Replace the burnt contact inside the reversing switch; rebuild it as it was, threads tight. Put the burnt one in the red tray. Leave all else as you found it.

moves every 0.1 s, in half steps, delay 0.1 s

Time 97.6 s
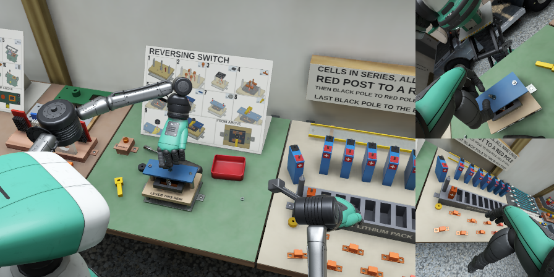C543 R553713396500600499568501573096t515488623i521606624m504606625r487607622l472604602e525704304 L458733474502600500538499593008t518469607i518437608m507456574r490460566l479461560e393689468

L448490510501566504500e492426489
Re499496496 L450498510500556502500e483444491
L454520509500538502500e478478500
L466544509500518502500e477502504
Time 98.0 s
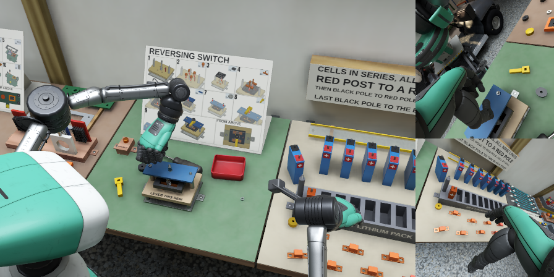C543 R553713396500600499568501573096t515488623i521606624m504606625r487607622l472604602e525703304 L447731476501600500574500567008t518469607i518437608m507456574r490460566l479461560e390676467

L481554505
L491544503
L498524500
hold
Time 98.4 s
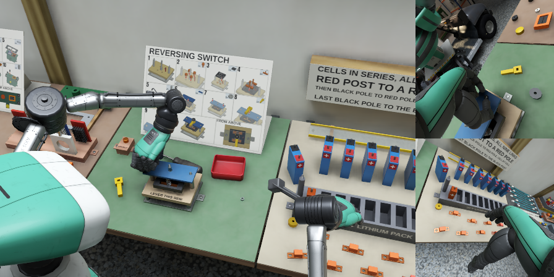C543 R553713397500600499568501573096t515488623i521606624m504606625r487607622l472604602e525703304 L443740477500600500577500564008t518469607i518437608m507456574r490460566l479461560e387678468

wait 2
L500500500
Lt500495500i501505500
hold
Li501505500
